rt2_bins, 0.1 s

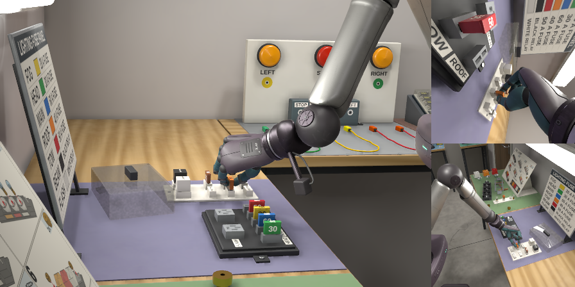R 540 181 885, 27 -70 -67, 95 32 5, 0, tips 15 36 124, 16 54 125, 7 43 72, -10 40 64, -22 39 57. Camera 407 1306 1231, 14 -96 -23, -99 -15 3

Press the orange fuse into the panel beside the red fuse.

0 128 128 134 128 127 136 255 128 128 128 128 128 128 128 128 127 128 128 127 128 128 128
